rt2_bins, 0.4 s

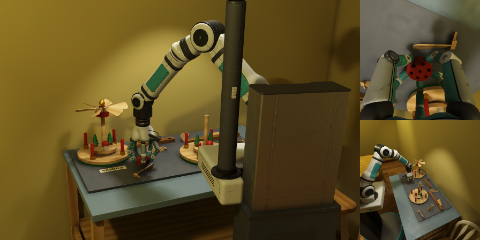R 466 369 55, 1 0 -100, 40 92 0, 53, tips 0 -34 146, 32 -10 146, 20 28 146, -20 28 146, -33 -11 146. Base. Camera -1111 563 772, 92 -20 -33, -21 -98 2

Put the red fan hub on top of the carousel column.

0 128 128 129 128 128 128 194 128 128 128 128 128 128 128 128 128 128 128 128 128 128 128 128 128 128
